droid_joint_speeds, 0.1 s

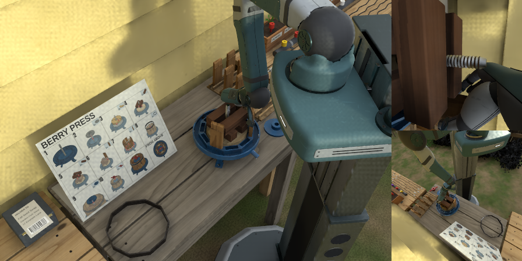R joints 73 88 118 -78 -57, 157 -375 135, -35 -57 -74, 86 -51 -2, 33, tips 15 13 125, 15 77 126, 6 44 64. Torso joints 986. Base. Camera 401 710 1153, -6 -68 -73, -100 9 -1

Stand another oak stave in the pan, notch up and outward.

[0.00, 0.00, 0.00, 0.00, 0.00, 0.56, 0.000, 0.018, 0.000, 0.000, 0.000, 0.000, 0.000, 0.003, 0.015, 0.000, 0.000, 0.000, 0.00]
